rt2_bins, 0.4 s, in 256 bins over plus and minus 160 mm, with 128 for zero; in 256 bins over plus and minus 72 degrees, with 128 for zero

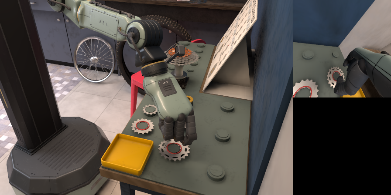R 824 -199 60, 2 -1 -100, 84 -55 2, 26, tips 22 25 129, 22 88 130, 8 52 89, -14 49 79. Camera 1033 -659 530, -44 69 -57, 85 52 -3

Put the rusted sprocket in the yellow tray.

0 129 128 129 128 128 128 196 128 127 129 128 129 130 128 128 129 128 128 128
